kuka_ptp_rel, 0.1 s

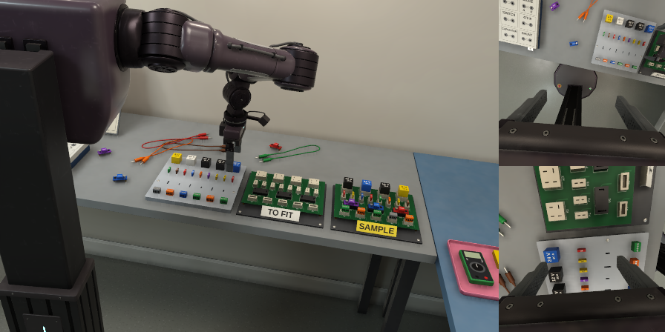R joints 56 65 -80 95 -70 -16 33, 423 -352 85, 0 0 -100, -99 12 0, 110. L joints 153 4 -112 119 -41 47 -147, 303 -53 415, 0 0 -100, 0 -100 0, 110. Torso joints 876. Base. Camera -820 -421 824, 85 1 -52, 5 -100 6

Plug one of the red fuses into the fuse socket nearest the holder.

R: PTP_REL {A1 -1.20, A2 -0.99, A3 -0.52, A4 -1.82, A5 1.93, A6 -0.22, A7 -1.12}
R: GRIP(70.0)
